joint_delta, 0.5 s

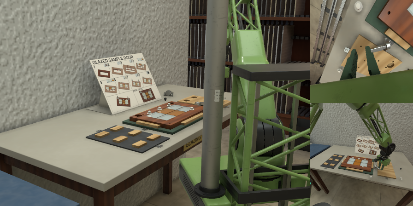R joints 10 36 105 0 40 -12, 817 -129 75, -1 0 -100, -4 100 0, 23. Torso joints 558. Base. Camera -949 508 497, 95 -17 -25, -17 -99 0

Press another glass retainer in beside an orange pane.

R547566364495568443500 B500500500
